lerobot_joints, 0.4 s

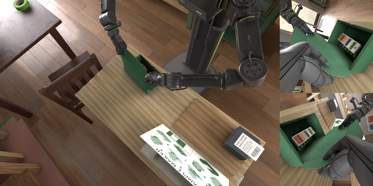R joints 80 56 -97 103 110 -36 -73, 513 -141 159, 38 12 -92, -12 99 9, 10, tips 11 23 105, 13 55 106, 5 37 62, -8 34 55, -18 33 50. L joints 83 53 -101 103 110 -33 -71, 515 118 159, 38 -13 -92, 13 99 -8, 11, tips 11 -22 105, 13 -55 106, 5 -37 62, -8 -34 55, -18 -33 50. Torso joints 769. Base. Camera 762 471 1071, -17 -36 -92, -76 65 -11
{"right_j1.pos": 79.6, "right_j2.pos": 56.2, "right_j3.pos": -96.7, "right_j4.pos": 103.2, "right_j5.pos": 110.5, "right_j6.pos": -35.6, "right_j7.pos": -73.4, "right_grip.pos": 12, "right_thumb_x.pos": 10.8, "right_thumb_y.pos": 23.4, "right_thumb_z.pos": 105.0, "right_index_x.pos": 12.7, "right_index_y.pos": 54.9, "right_index_z.pos": 106.2, "right_middle_x.pos": 5.5, "right_middle_y.pos": 36.6, "right_middle_z.pos": 62.3, "right_ring_x.pos": -8.4, "right_ring_y.pos": 33.7, "right_ring_z.pos": 55.1, "right_little_x.pos": -18.2, "right_little_y.pos": 32.8, "right_little_z.pos": 49.9, "left_j1.pos": 83.0, "left_j2.pos": 52.8, "left_j3.pos": -101.2, "left_j4.pos": 103.0, "left_j5.pos": 110.0, "left_j6.pos": -32.8, "left_j7.pos": -70.7, "left_grip.pos": 14, "left_thumb_x.pos": 10.7, "left_thumb_y.pos": -22.1, "left_thumb_z.pos": 104.7, "left_index_x.pos": 13.0, "left_index_y.pos": -55.2, "left_index_z.pos": 106.4, "left_middle_x.pos": 5.3, "left_middle_y.pos": -36.9, "left_middle_z.pos": 61.9, "left_ring_x.pos": -8.4, "left_ring_y.pos": -33.7, "left_ring_z.pos": 55.2, "left_little_x.pos": -17.9, "left_little_y.pos": -32.7, "left_little_z.pos": 50.0, "t1.pos": 769.4, "forward.pos": 0.0, "left.pos": 0.0, "turn_left.pos": 0.0}

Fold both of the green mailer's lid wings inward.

{"right_j1.pos": 69.5, "right_j2.pos": 60.9, "right_j3.pos": -92.0, "right_j4.pos": 121.3, "right_j5.pos": 41.8, "right_j6.pos": -28.1, "right_j7.pos": -0.2, "right_grip.pos": 0, "right_thumb_x.pos": 13.2, "right_thumb_y.pos": 24.1, "right_thumb_z.pos": 104.8, "right_index_x.pos": 14.1, "right_index_y.pos": 43.3, "right_index_z.pos": 105.3, "right_middle_x.pos": 5.4, "right_middle_y.pos": 36.6, "right_middle_z.pos": 62.4, "right_ring_x.pos": -8.5, "right_ring_y.pos": 33.7, "right_ring_z.pos": 55.2, "right_little_x.pos": -18.0, "right_little_y.pos": 32.7, "right_little_z.pos": 50.0, "left_j1.pos": 71.6, "left_j2.pos": 57.1, "left_j3.pos": -94.2, "left_j4.pos": 120.7, "left_j5.pos": 39.3, "left_j6.pos": -29.6, "left_j7.pos": 3.9, "left_grip.pos": 0, "left_thumb_x.pos": 12.5, "left_thumb_y.pos": -22.3, "left_thumb_z.pos": 104.5, "left_index_x.pos": 13.9, "left_index_y.pos": -43.2, "left_index_z.pos": 105.5, "left_middle_x.pos": 5.2, "left_middle_y.pos": -37.1, "left_middle_z.pos": 61.7, "left_ring_x.pos": -8.4, "left_ring_y.pos": -33.8, "left_ring_z.pos": 54.6, "left_little_x.pos": -17.3, "left_little_y.pos": -32.7, "left_little_z.pos": 49.5, "t1.pos": 768.9, "forward.pos": 0.0, "left.pos": 0.2, "turn_left.pos": 0.0}
